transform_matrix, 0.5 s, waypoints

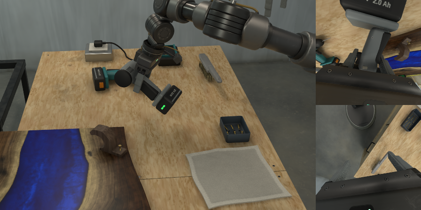R 385 48 340, 0 0 -100, 0 100 0, 110. L 597 533 162, 23 18 -96, -34 94 9, 59. Camera -240 1454 851, 54 -66 -52, -77 -64 0
right matrix: -1.000 0.000 -0.002 0.385 0.000 1.000 -0.001 0.048 0.002 -0.001 -1.000 0.340; gripper: 0.110
left matrix: -0.911 -0.342 0.232 0.597 -0.306 0.935 0.177 0.533 -0.277 0.091 -0.956 0.162; gripper: 0.059

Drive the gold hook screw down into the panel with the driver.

right matrix: -1.000 0.000 0.000 0.383 0.000 1.000 0.000 0.047 0.000 0.000 -1.000 0.341
left matrix: -0.841 -0.069 0.536 0.605 0.168 0.909 0.381 0.632 -0.514 0.411 -0.753 0.221; gripper: 0.049
